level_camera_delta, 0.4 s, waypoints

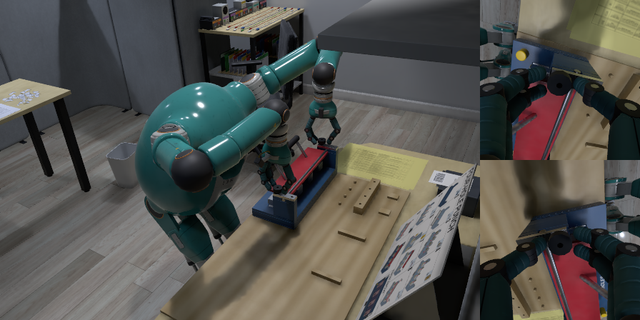R 58 708 1009, 0 100 0, -74 0 67, 30, tips 0 -24 146, 12 23 146, -12 23 146. L 230 710 1277, 0 100 0, 94 0 -33, 30, tips 0 24 145, 12 -23 146, -12 -23 146. Base. Camera 852, -4 52 86, 100 7 0

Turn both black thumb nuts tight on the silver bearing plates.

R500501500501397500501t500500500i500500500m500500501 L499500500500395501499t500501500i500500500m500500500 B500500500
